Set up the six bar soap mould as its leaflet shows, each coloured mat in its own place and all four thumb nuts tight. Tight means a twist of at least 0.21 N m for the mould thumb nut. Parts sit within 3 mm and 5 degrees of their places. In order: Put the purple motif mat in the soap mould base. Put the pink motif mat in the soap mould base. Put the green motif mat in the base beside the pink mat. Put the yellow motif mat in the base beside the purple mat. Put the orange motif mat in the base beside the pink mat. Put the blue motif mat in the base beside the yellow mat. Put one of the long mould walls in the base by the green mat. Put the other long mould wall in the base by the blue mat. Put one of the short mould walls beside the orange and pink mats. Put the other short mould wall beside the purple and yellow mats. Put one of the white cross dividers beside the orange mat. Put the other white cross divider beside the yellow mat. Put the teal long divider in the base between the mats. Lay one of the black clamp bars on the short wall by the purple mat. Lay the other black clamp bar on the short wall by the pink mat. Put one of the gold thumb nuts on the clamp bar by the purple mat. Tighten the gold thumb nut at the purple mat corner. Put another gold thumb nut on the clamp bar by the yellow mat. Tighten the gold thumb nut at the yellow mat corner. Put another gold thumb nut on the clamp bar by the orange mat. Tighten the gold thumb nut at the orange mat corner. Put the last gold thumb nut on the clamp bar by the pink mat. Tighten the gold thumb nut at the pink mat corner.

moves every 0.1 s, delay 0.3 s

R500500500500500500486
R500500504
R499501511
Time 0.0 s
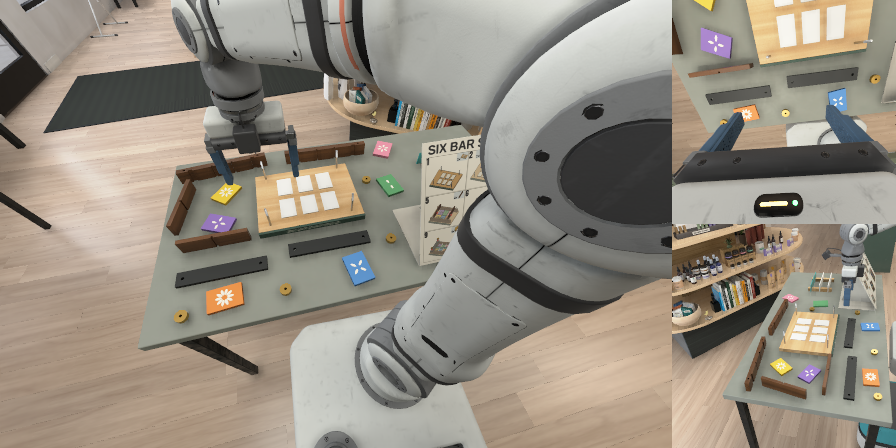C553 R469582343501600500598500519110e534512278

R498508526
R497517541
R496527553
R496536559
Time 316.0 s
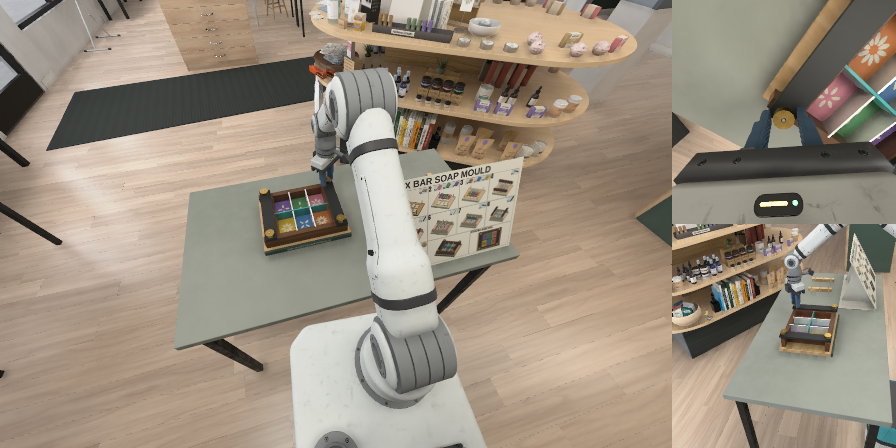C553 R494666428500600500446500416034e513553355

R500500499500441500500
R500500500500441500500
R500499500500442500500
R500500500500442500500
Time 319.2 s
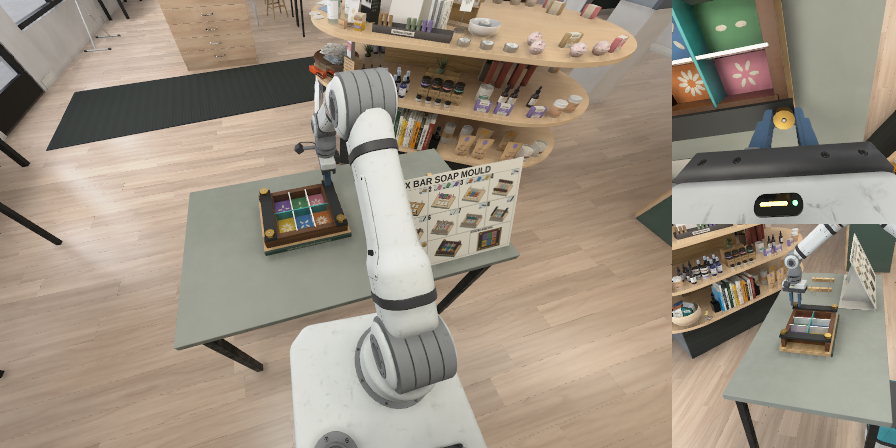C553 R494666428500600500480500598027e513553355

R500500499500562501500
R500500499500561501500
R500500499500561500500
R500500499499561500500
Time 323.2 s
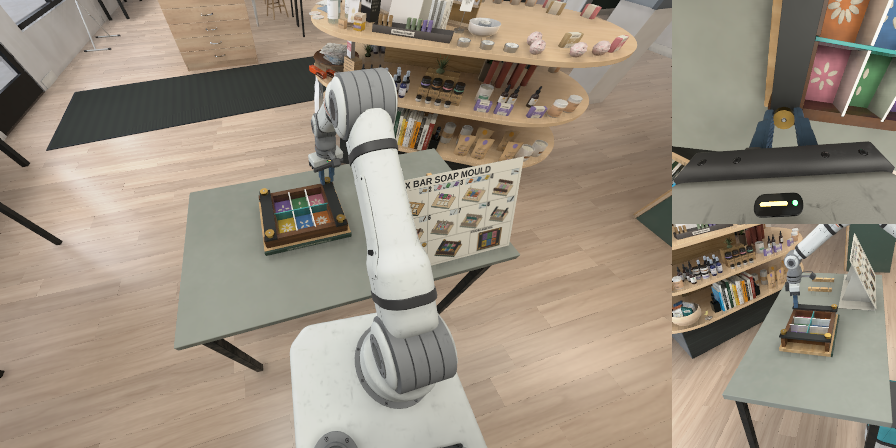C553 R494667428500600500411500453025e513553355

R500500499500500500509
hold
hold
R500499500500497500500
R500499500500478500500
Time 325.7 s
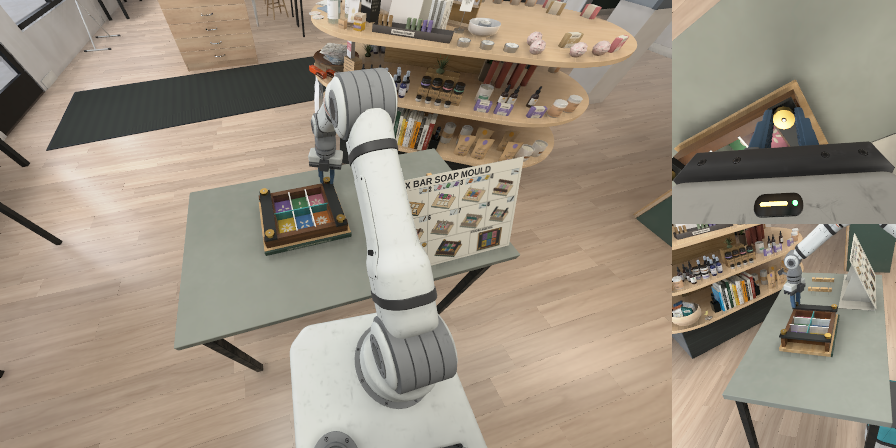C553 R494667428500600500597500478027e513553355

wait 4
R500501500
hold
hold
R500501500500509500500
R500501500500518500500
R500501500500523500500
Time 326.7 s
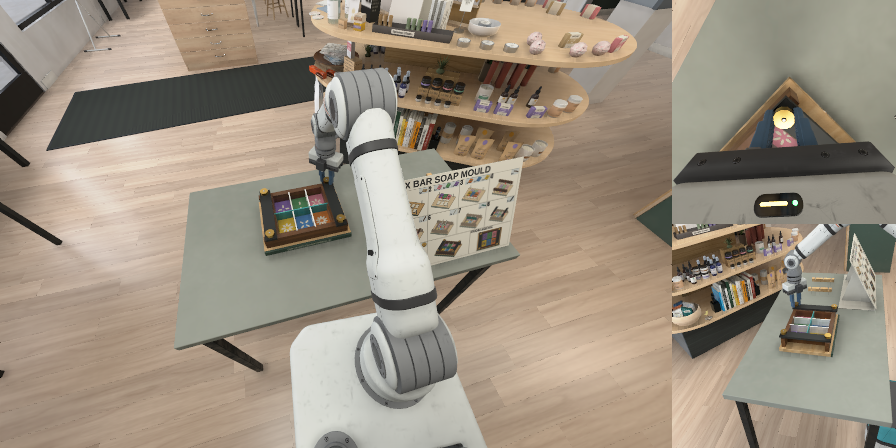C553 R494667428500600499590499456025e513553355

R500501500500522500500
R500501499500518500500
R500500500500499500500
hold
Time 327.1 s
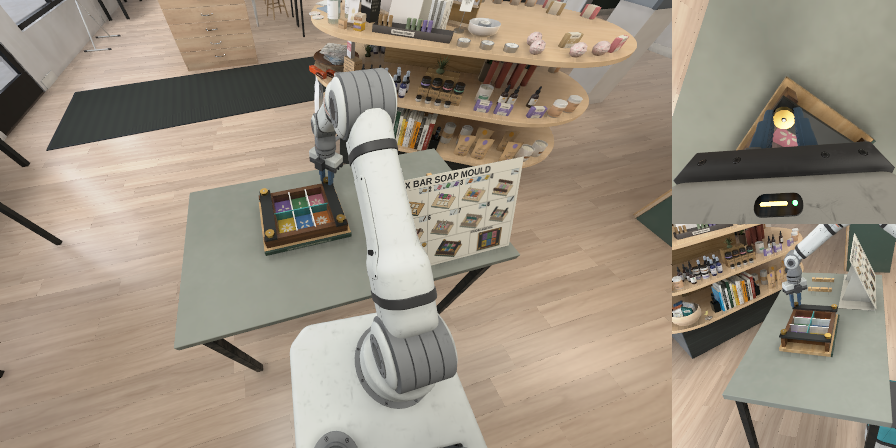C553 R494667428501600499582499443025e513553355

hold
hold
hold
R500500500500507500500
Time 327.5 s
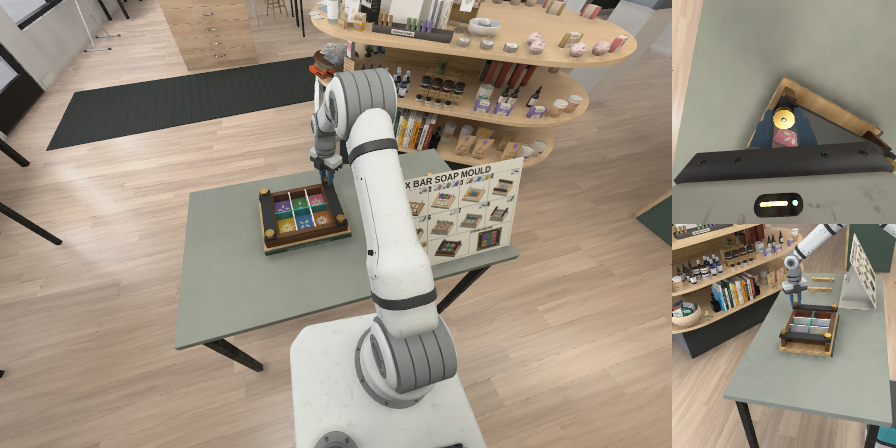C553 R494667428501600499576499435026e513553355

R500500500500514500500
R500500500500513500500
hold
hold
R500500500500501500514
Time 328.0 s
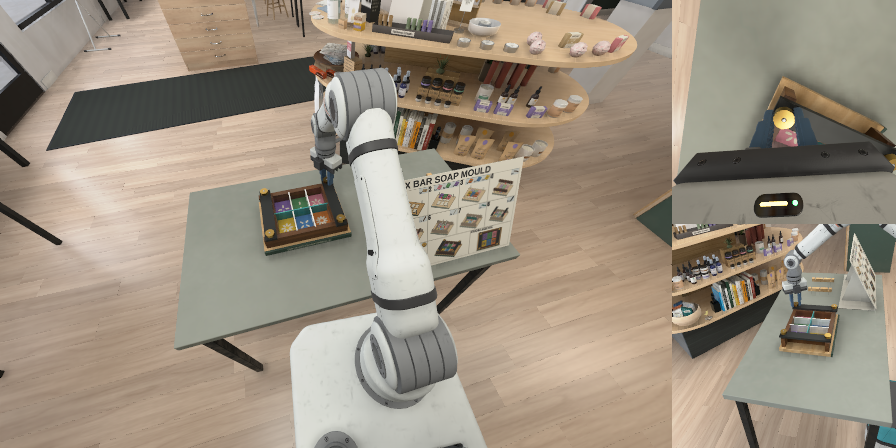C553 R494667428501600499570499429026e513553355

R500500500500501500508
hold
hold
hold
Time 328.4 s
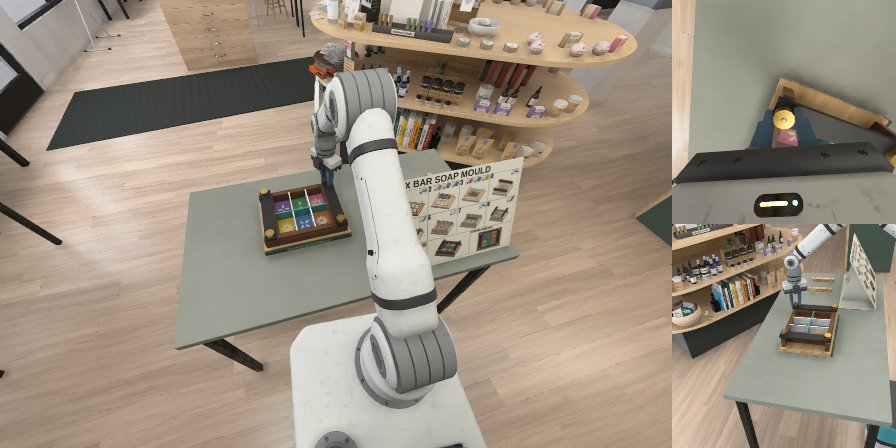C553 R494667428501600499567499426026e513553355

hold
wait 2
R500493500
R500485500
R500474500
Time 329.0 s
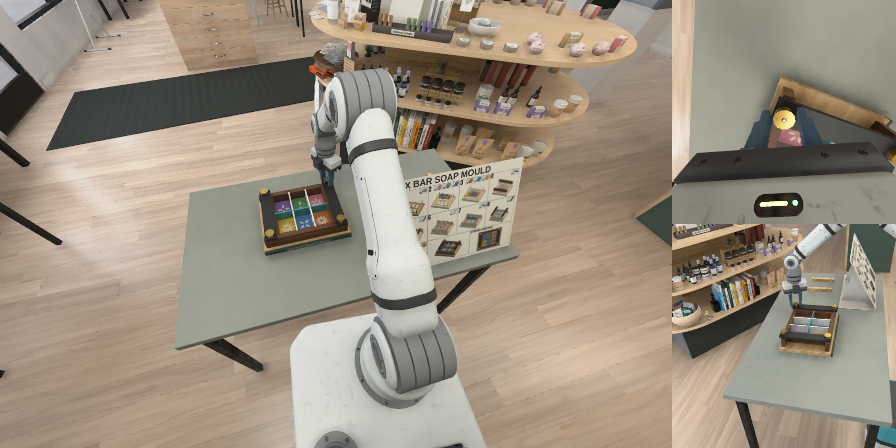C553 R494667428501600499566499425034e513553355

R500466499
R500461500
R500462500
R500471500
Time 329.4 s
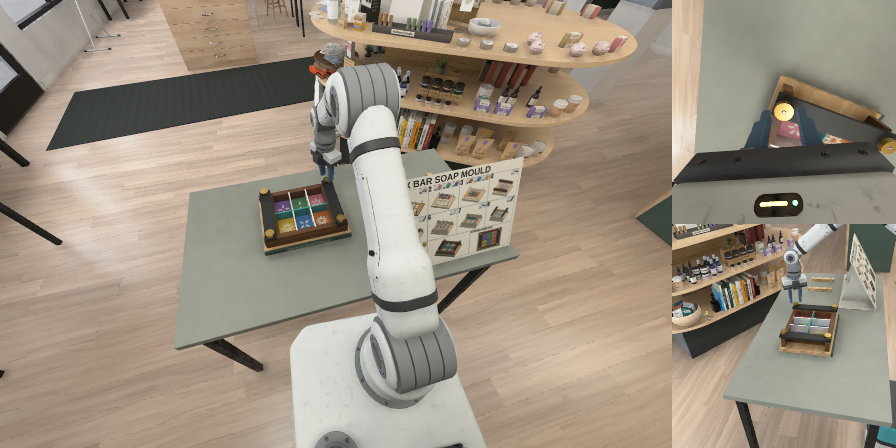C553 R494659428501600499566499425034e514551353

R500480500
R500491499
R500496500
hold
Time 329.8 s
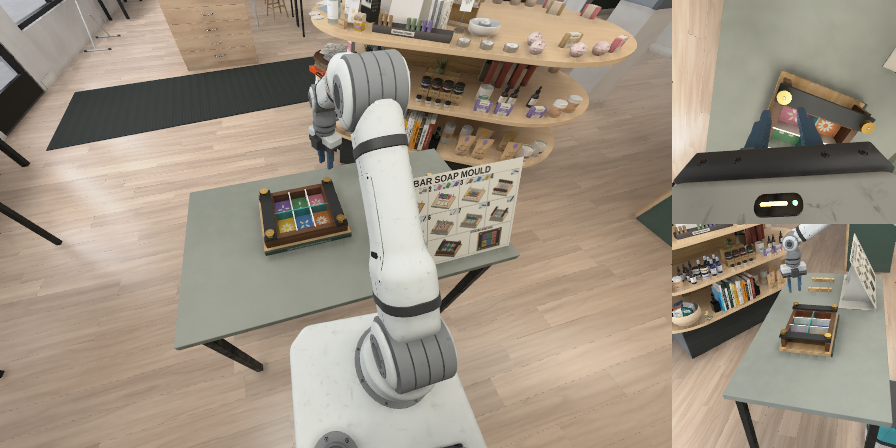C553 R494646428501600499566499425034e515545348

hold
hold
hold
hold
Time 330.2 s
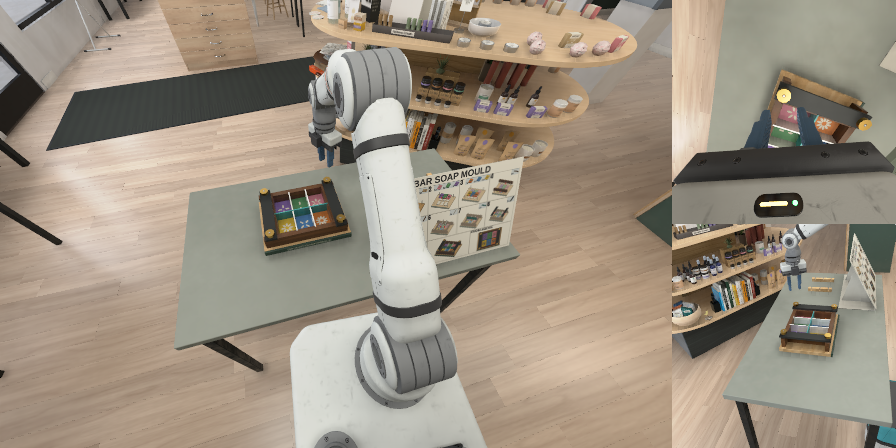C553 R494644428501600499566499425034e515544348

hold
hold
hold
hold
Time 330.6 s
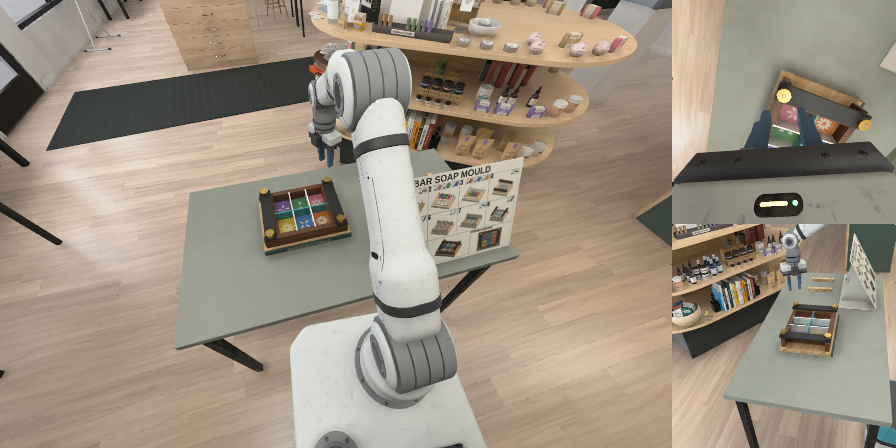C553 R494644428501600499566499425034e515544348

hold
hold
hold
hold
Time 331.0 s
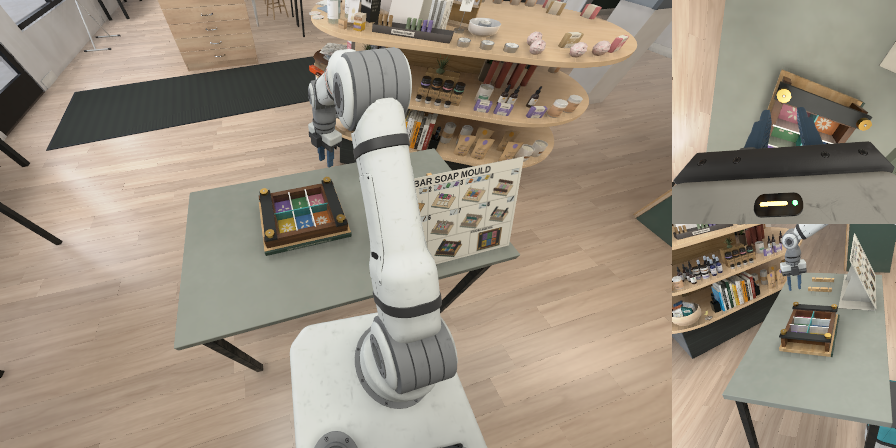C553 R494644428501600499566499425034e515544348

done
